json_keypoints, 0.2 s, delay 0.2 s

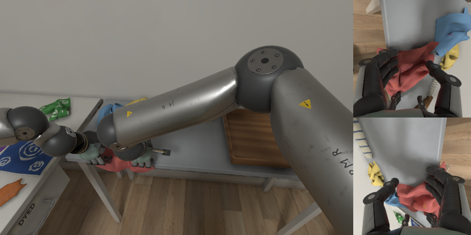R 536 157 40, 59 4 -81, -81 3 -59, 59, tips 0 -39 145, 23 38 147, 0 38 147, -23 38 147. L 532 316 40, 59 -4 -81, 81 1 59, 60, tips 0 40 145, 23 -38 146, 0 -38 146, -23 -38 147. Base. Camera 138 10 551, 75 7 -65, 9 -100 0
{"right": {"points": [465.3, 152.6, 136.7, 567.8, 156.1, 62.9, 503.9, 158.8, 16.6], "thumb": [0.0, -39.1, 145.0], "index": [23.0, 37.7, 146.9], "middle": [0.0, 37.5, 146.5], "ring": [-23.0, 38.2, 147.0]}, "left": {"points": [461.1, 320.5, 137.1, 563.9, 316.7, 63.4, 499.1, 315.8, 16.6], "thumb": [0.0, 39.6, 145.0], "index": [23.0, -38.0, 146.4], "middle": [0.0, -38.1, 146.4], "ring": [-23.0, -37.8, 146.7]}, "base": [0.0, 0.0, 0.000]}

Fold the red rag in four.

{"right": {"points": [465.2, 152.5, 140.6, 567.8, 156.0, 66.9, 503.3, 158.8, 20.2], "thumb": [0.0, -39.5, 145.0], "index": [23.0, 38.5, 146.9], "middle": [0.0, 38.5, 146.5], "ring": [-23.0, 38.4, 147.0]}, "left": {"points": [460.7, 320.3, 140.2, 564.2, 316.5, 67.1, 498.1, 315.4, 19.2], "thumb": [0.0, 39.9, 145.0], "index": [23.0, -39.5, 146.6], "middle": [0.0, -39.7, 146.6], "ring": [-23.0, -38.0, 146.7]}, "base": [-0.2, 0.0, 0.000]}
